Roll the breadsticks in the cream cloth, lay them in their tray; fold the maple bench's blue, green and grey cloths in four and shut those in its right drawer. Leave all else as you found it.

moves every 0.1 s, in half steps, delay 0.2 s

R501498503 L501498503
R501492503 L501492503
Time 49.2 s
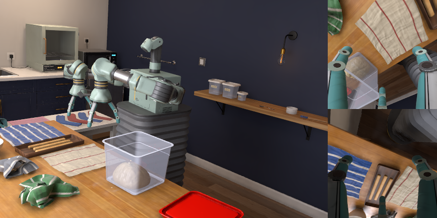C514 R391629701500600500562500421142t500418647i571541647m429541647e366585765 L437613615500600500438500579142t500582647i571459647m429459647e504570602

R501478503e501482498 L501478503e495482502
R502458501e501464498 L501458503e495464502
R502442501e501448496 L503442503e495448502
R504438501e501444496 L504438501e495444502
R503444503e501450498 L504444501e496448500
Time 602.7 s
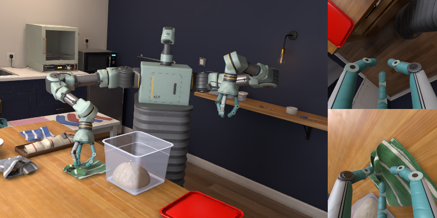C514 R420659595502590456551537578044t500470647i526515647m474515647e371584667 L578594617496600493445504583030t500523646i520488647m480489647e635555660

R486496492494504483500t500499500
R486496492494504483500t500498500i502501500m498501500
R486496492494504483500
R487496490496504483500
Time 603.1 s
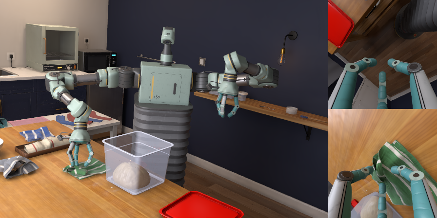C514 R418659593510588454556534576048t500468647i528516647m472516647e369584671 L578594617496600493445504583030t500523646i520488647m480489647e635555660

R492496488497506486500
R497498486497506490500
R503498486498508495500
R507498483500508496500
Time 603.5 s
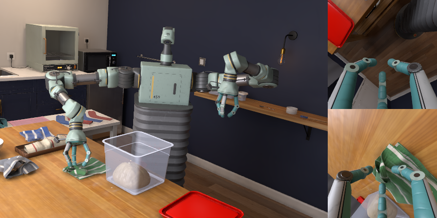C514 R416658591515586452561530573050t500467647i528516647m471516647e368584673 L577594617496600492445504583030t500523646i520488647m480489647e635555660

R508498484501510496500
R508498484501508496500
R508498484501508496500
R506496485500508496500
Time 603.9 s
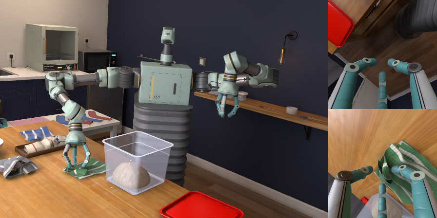C514 R418659588515586451565528571050t500467647i529516647m471516647e369585671 L578594617496600493445504583030t500523646i520488647m480489647e635555660

R506496485500510496500
R506498485500510496500
hold
R504498495
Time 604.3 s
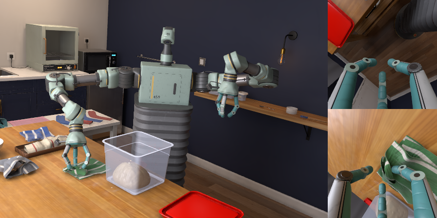C514 R418659585515586451569527567050t500467647i529516647m471516647e370585668 L577594617496600492445504583030t500523646i520488647m480489647e635555660

hold
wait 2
R502494501500502500500
R503492499
R503490497501504498500
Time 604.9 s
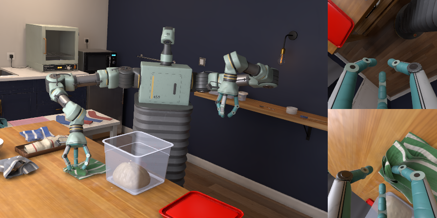C514 R419659584515586451570526566050t500467647i529516647m471516647e371586668 L578594617496600492445504583030t500523646i520488647m480489647e635555660

R503490497501506498500t500501500
R504492495501508496500
R506494491501508498500i499500500m501500500
R506496490501508498500
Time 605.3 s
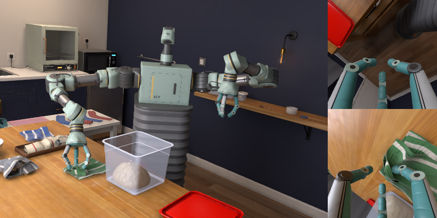C514 R419658583514586451572525564050t500467647i529516647m471516647e371586667 L578594617496600493445504583030t500523646i520488647m480489647e635555660

R509496488501508498500
R506496490501510498500
R506496490501510498500t500501499i498499499m502499499
R506498490501510498500t500501500i499499500m501499500
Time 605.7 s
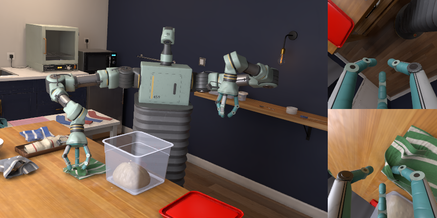C514 R420658582513586451575524561048t500468647i528516647m472516647e372586665 L578594617496600493445504583030t500523646i520488647m480489647e635555660

R508498490501510498500i499499500m501499500
R509498488501510498500t500503500i495497499m505497499
R507498488500510500500t500501500i499499500m501499500e512500475
R505498487502508501500
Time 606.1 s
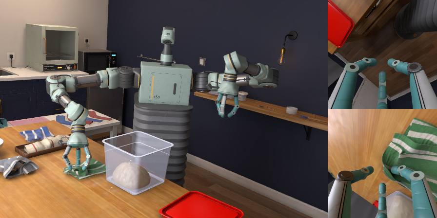C514 R421658580511586450579523557046t500469646i527516647m473515647e373587662 L578594617496600493445504583030t500523646i520488647m480489647e635555660

R506498485504508501500t500501500
R505496483506508500500t500501500
R505498483506508500500t500501500i499499500m501500500
R505498483506508500500t500503499i494497498m505497498
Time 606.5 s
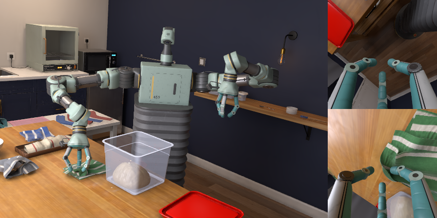C514 R422658577509587451582522554043t500470646i526515647m475515646e375587659 L578594617496600492445504583030t500523646i520488647m480489647e635555660

R505498483506508502500t500501500i499500500m501500500
R503498482506508502500t500503499i495498498m504498499
R505498483506508502500t500500501i501501501m499501501
R503498488
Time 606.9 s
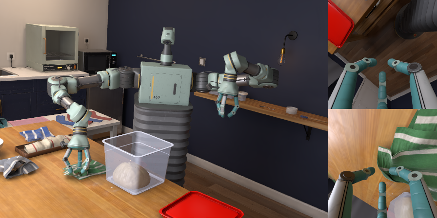C514 R422658574506589454584520551038t500472646i523513646m477513646e377587655 L578594617496600492445504583030t500523646i520488647m480489647e635555660

Rm498501501
hold
Ri501500500
hold
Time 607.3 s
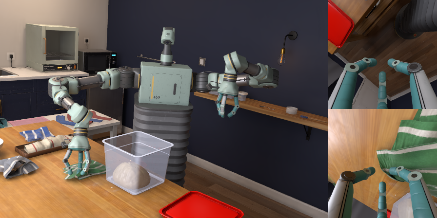C514 R423658572504590456585520549039t500472647i523514647m476514647e379587652 L578594617496600493445504583030t500523646i520488647m480489647e635555660

hold
R501494503
R501492503500498500500
R501488503503496499500
R500484504
R500482504503496499500
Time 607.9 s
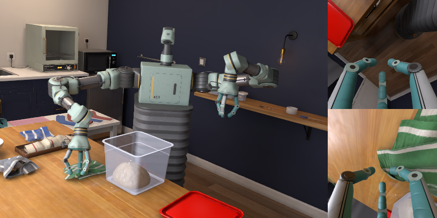C514 R423658572504590456585520549039t500472647i524514647m476514647e379587653 L578594617496600493445504583030t500523646i520488647m480489647e635555660

R500482506503494499500
R500482506503494499500
R502482507504492500500
R502482512504488500500
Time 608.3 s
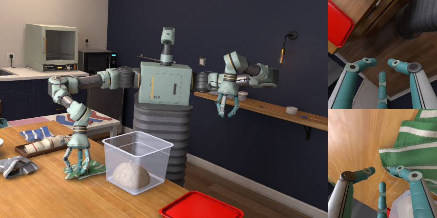C514 R423656572506590458584519552039t500472647i524514647m476514647e378586653 L578594617496600493445504583030t500523646i520488647m480489647e635555660

R504482517504480501500
R507482524502470505500
R511482532500460506500
R511482537499454508500
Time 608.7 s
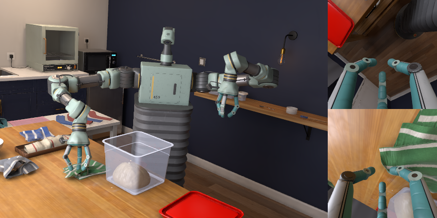C514 R423653574509591460579518558039t500472647i524514647m476514647e377584654 L578594617496600493445504583030t500523646i520488647m480489647e635555660

R511482537499454508500
R510486534497458507500
R510488528498466506500
R505492519499478504500
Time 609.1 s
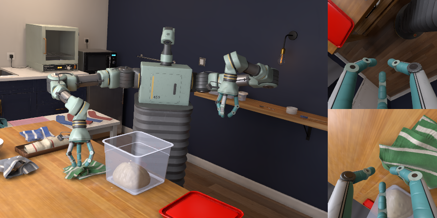C514 R424651579514592463562521575039t500472647i524514647m476514647e375582658 L578594617496600492445504583030t500523646i520488647m480489647e635555660

R504494510
hold
hold
hold
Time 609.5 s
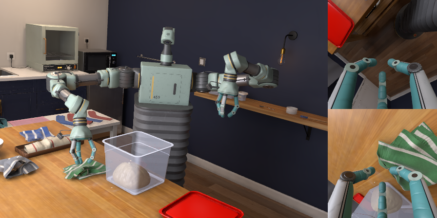C514 R425650582517592464552523582039t500472647i524514647m476514647e374582659 L578594617496600492445504583030t500523646i520488647m480489647e635555660

R499498508504502495500t500496500i503502500m497502500
R499500513510504491500
R498502516513506488500t500494500i505503500m495503500
R497504518516508487500t500497500i503502500m497501500
R497504518516508487500t500494500i505503500m494503500
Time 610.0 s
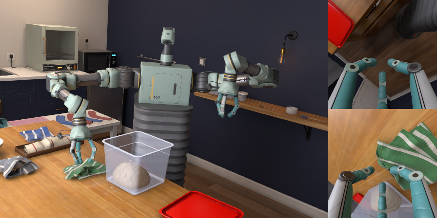C514 R425650583519592466554519582045t500469647i527515647m474515647e374582660 L578594617496600493445504583030t500523646i520488647m480489647e635555660

R497504518516508487500t500497500i503502500m497502500
R499502519518508488500t500494500i506503500m494504500
R499502519518508488500t500497500i503502500m497502500
R499502519518508488500t500493500i506504500m494503500
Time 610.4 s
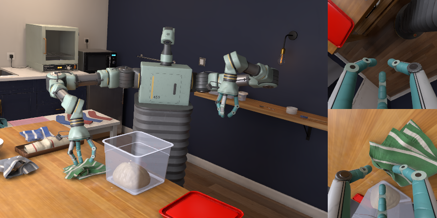C514 R425651586524593474558507581056t500463647i531518647m469518647e374582660 L578594617496600492445504583030t500523646i520488647m480489647e635555660

R499502519518508488500t500497500i503502500m497501500
R497504518516508487500t500493500i506504500m493504500
R497504518516508487500t500497500i503501500m497502500
R497504518518508488500t500493500i507504500m493504500
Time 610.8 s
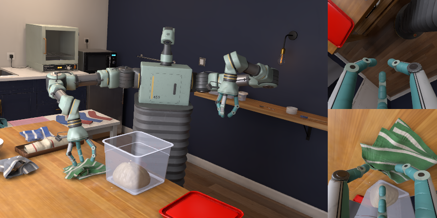C514 R424652589530594482562495578068t500458647i537521647m464521647e374583660 L578594617496600492445504583030t500523646i520488647m480489647e635555660

R500504517518508488500e503496493
R501508513
R501512509
R500516504
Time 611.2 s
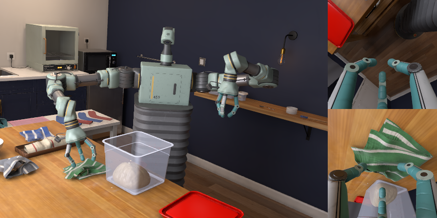C514 R424653591536593490565483575083t500450647i543525647m457525647e374583660 L578594617496600492445504583030t500523646i520488647m480489647e635555660

R501518503
R501520503
R501520503497500501500
R501520503
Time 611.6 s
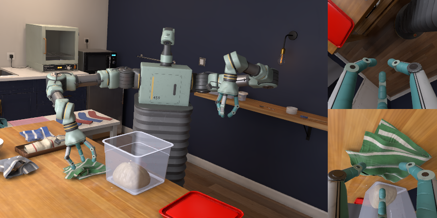C514 R424656592537593491565482574085t500450647i544525647m456525647e374584660 L578594617496600492445504583030t500523646i520488647m480489647e635555660

R501518503
R502512507498506499500
R500504511500510500500
R499500514500514500500
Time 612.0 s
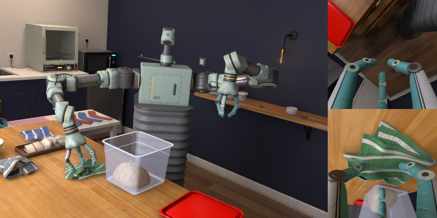C514 R424660592536593490565482574085t500450647i544525647m456525647e374585660 L578594617496600492445504583030t500523646i520488647m480489647e635555660

R498496516500516500500
R498498516500518500500
R500496517500518500500
R500498517500518500500
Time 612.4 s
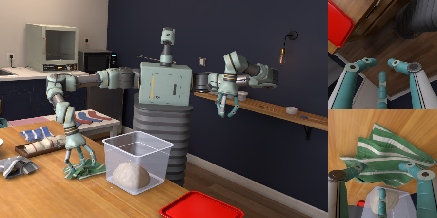C514 R424660594536593487570482569085t500450647i544525647m456525647e373585663 L578594617496600493445504583030t500523646i520488647m480489647e635555660

R500498515500516500500
R500498517500516500500
R500498517500516500500
R500496517500518500500
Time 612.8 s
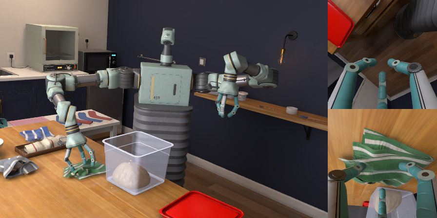C514 R423661596534593484577482562085t500450647i544525647m456525647e371584665 L578594617496600493445504583030t500523646i520488647m480489647e635555660

R502496516500518500500
R500496515500518500500
R500498515500516500500
R500498515500516500500
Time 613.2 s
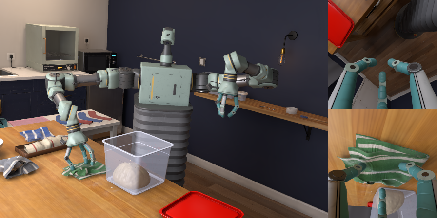C514 R423661598533593481582482554085t500450647i544525647m456525647e370584668 L578594617496600493445504583030t500523646i520488647m480489647e635555660

R502498516500516500500
R502496512500512500500
hold
hold
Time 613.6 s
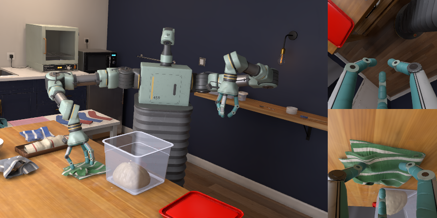C514 R423661600531593478587482546085t500450647i544525647m456525647e369584671 L578594617496600493445504583030t500523646i520488647m480489647e635555660

hold
R501498503
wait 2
R502498505497500501500
R502500505
R502500505497498503500
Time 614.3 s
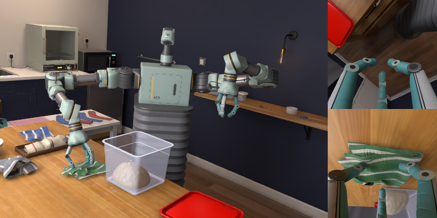C514 R423661600530593477588482544085t500450647i544525647m456525647e369584671 L578594617496600493445504583030t500523646i520488647m480489647e635555660

R504500506497502503500
R503498508497506501500
R504498512500510500500m501500500
R503498514500512500500
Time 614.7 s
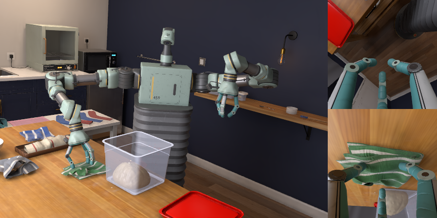C514 R423661601529593476588484545085t500450647i544525647m456525647e369584672 L578594617496600492445504583030t500523646i520488647m480489647e635555660

R505498515500512500500
R503498514500514500500
R503496514500514500500
R502496516500514500500
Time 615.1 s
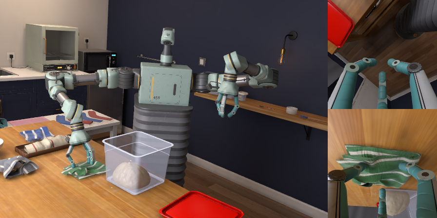C514 R423661603528592474591484539085t500450647i544525647m457525647e368584673 L578594617496600492445504583030t500523646i520488647m480489647e635555660

R503498514500512500500
hold
hold
hold
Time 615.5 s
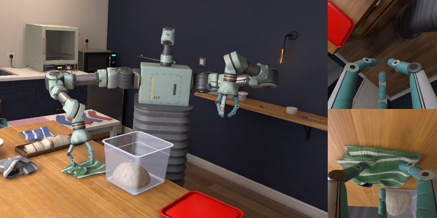C514 R424661605526593472593484532084t500450647i544525647m457525647e368584674 L578594617496600493445504583030t500523646i520488647m480489647e635555660

hold
R501488503
R501480503
R501468503
R501462503
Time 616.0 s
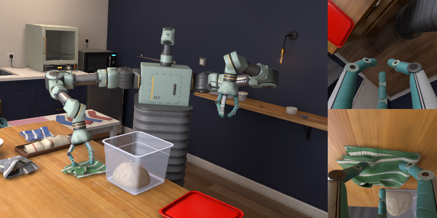C514 R424661605525593472594484531084t500450647i544525647m457525647e368583675 L578594617496600493445504583030t500523646i520488647m480489647e635555660

R501458503
R501456503t500502500i498499500m502499500
R497458501499496502500t500504499i495497499m505497499
R494458500500492506500t500503500i497498500m502498500
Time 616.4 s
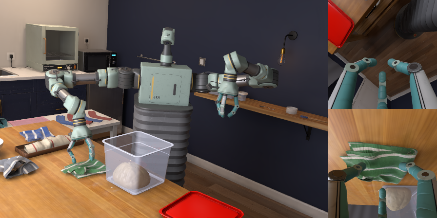C514 R424655605525592472594484531084t500450647i544525647m457525647e367582676 L578594617496600492445504583030t500523646i520488647m480489647e635555660

R488458497497486512500t500503500i497498500m503498500
R481458494498482516500t500508499i491495499m509495499
R473456492496474522500t500502500i497499500m503499500
R468458489496470526500t500507499i492495499m508495499
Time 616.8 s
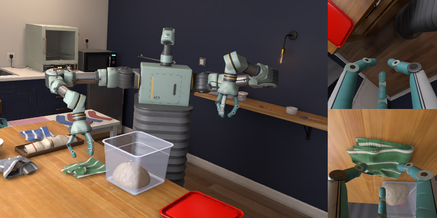C514 R422649605523593472593488536075t500454647i540523647m461523647e367580677 L578594617496600492445504583030t500523646i520488647m480489647e635555660

R464458488495464528500t500500501i501500501m499500501
R460462486496462531500t500502500i500499500m500500501
R458464486498460532500e504484480
R458466486500460532500t500503500i498499500m502499500
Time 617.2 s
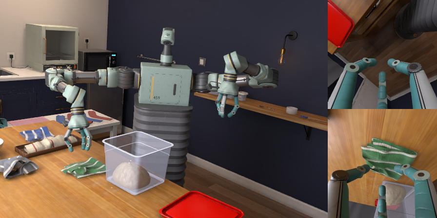C514 R417643602515595473586501551063t500459647i534520646m466520646e367579676 L578594617496600493445504583030t500523646i520488647m480489647e635555660

R459470488501462530500t500503500i495498500m506497499
R459476488502464527500i497499500m502498499
R461482489503464525500t500504499i495497499m505497499
R462484492504466523500t500502500i499500500m500500501
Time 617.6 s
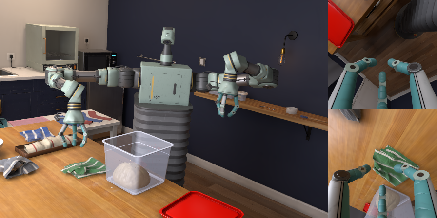C514 R409638600504597475571515569058t500462646i532519646m468518646e368577673 L578594617496600493445504583030t500523646i520488647m480489647e635555660

R462488492504466523500t500503499i495497499m505497499
R462488493506466522500t500501501i500500501m500500501
R461490491506464522500t500503500i497498500m504498499
R461490491507466520500t500501501i501500501m499501501
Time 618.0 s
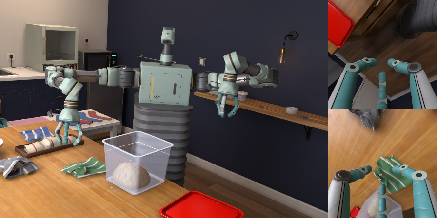C514 R403636598496597477554522581051t500465646i529517646m471516646e368576672 L578594617496600493445504583030t500523646i520488647m480489647e635555660

R462490492507468520500m499501500
R465492495506472517500i499500500m500500501
R474492496505476515500t500501500i500501500m500499500
R479494498504480510500i499500500m500499500
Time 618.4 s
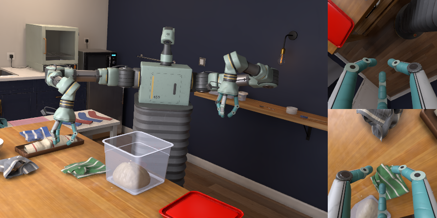C514 R396635596490597479535523591051t500466647i529516647m471517647e369575671 L578594617496600492445504583030t500523646i520488647m480489647e635555660

R487494499503488508500i501500500
Rm500501500
hold
hold
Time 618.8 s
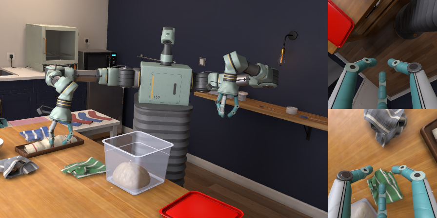C514 R393634595486597480525523594050t500467647i529517647m471516647e369575670 L577594617496600492445504583030t500523646i520488647m480489647e635555660

hold
R496506500496504500500t500501500i499499500m501499500
R487518499490508503500i499500500
R479532498486512503500t500505499i495497499m506497499
R473542498481516503500t500502500i497499500m502499500
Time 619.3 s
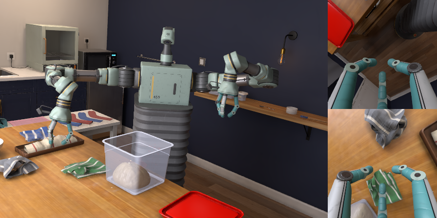C514 R392635595485597479525524594049t500468647i529516647m472516647e369575671 L578594617496600493445504583030t500523646i520488647m480489647e635555660

R469546496477518504500t500504499i495497499m505497499
R467550496474520505500t500501500i499500500m500499500
R472548493474518505500
R474546494475518503500m499501501
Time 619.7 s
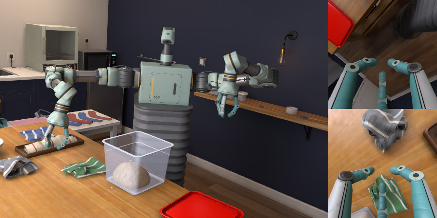C514 R387642594481594471532534588040t500471646i525514646m476514646e367578675 L577594617496600493445504583030t500523646i520488647m480489647e635555660

R481540494478516502500m499501500
R485536494480514503500
R490532494480512503500
R491530494480510503500
